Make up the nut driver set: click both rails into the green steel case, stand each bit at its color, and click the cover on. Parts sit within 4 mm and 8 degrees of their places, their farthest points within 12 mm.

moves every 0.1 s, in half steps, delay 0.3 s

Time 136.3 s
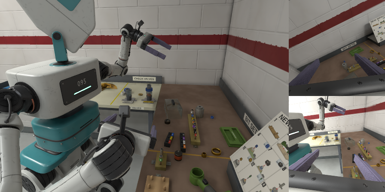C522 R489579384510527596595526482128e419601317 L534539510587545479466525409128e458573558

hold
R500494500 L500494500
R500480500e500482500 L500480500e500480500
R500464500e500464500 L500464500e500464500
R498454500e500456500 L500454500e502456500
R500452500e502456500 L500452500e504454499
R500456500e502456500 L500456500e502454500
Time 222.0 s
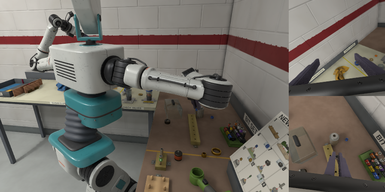C522 R576612472534584543579501438010e547545367 L401524590548545575574525438128e331558534

R563502426500502498500
R566504429
R566508431
R564512440
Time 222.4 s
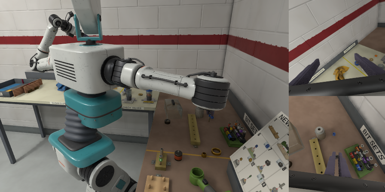C522 R590613455534584543578501438010e539540356 L401524590548545575574525438128e331558534

R559514452
R543520465
R524524480
R510516491
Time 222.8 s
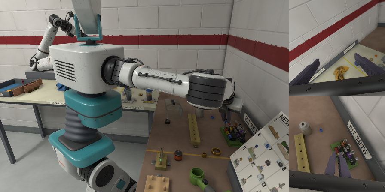C522 R604615441534583543578500438010e537538354 L401524590548545575574525438128e331558534

R503506497
hold
hold
R499502502
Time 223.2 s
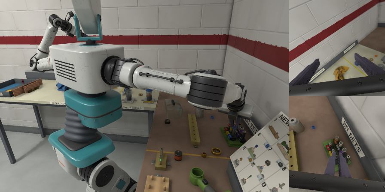C522 R609618437535583543578500437010e537539355 L401524590548545575574525438128e331558534

R499506502500500502500
R500514500
R500522500
R500526500
R498530500
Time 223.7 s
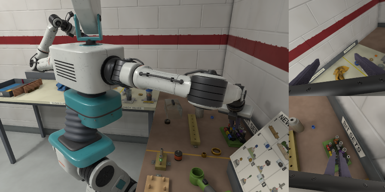C522 R609619437534584543578501437010e538539355 L401524590548545575574525438128e331558534

R498530499
R498528499
R495526497
R498526499497500503500
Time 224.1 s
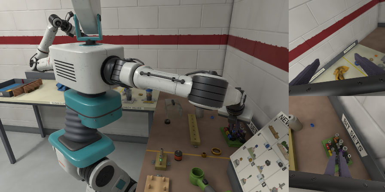C522 R609624437534583543578500437010e539540356 L401524590548545575574525438128e331558534

hold
hold
R498514500
R499504502497500503510
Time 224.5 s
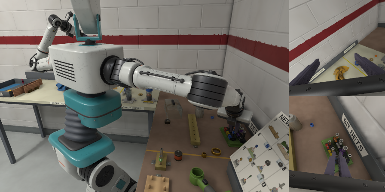C522 R609624437535583544578500437010e539540356 L400524590548545575575524438128e331558534

R499502502499500502508
hold
hold
hold
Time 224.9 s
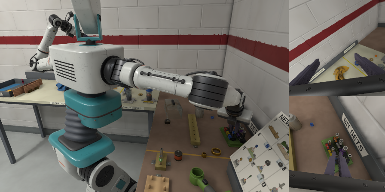C522 R609624437535584543578500437010e539540356 L401524590548545575574525438128e331558534

R500498500
hold
hold
hold
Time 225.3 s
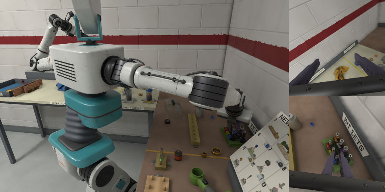C522 R609625437534584543578500437018e539540356 L401524590548545575574525438128e331558534

R500468500
R497438505500496500500
R474440531500490500500
R452458558500484500500
